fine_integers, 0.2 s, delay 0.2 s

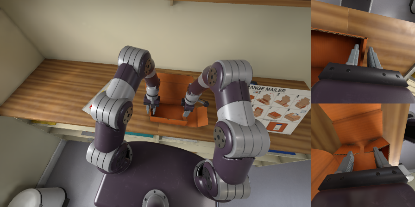R 433 -98 81, 1 0 -100, -100 -4 -1, 60. L 384 124 75, -27 2 -96, -6 100 4, 28. Base. Head 12 58. Camera 8 15 788, 52 11 -85, 21 -98 0
43347,-9792,8125,-22573,21668,-123,5966,38353,12436,7470,880,-28689,-467,2793,0,0,0,2066,10063

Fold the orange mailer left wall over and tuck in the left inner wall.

43160,-9890,7271,-22588,21691,-65,6156,39920,12273,10396,1029,-30339,-1027,2793,-1,8,5,2066,10063
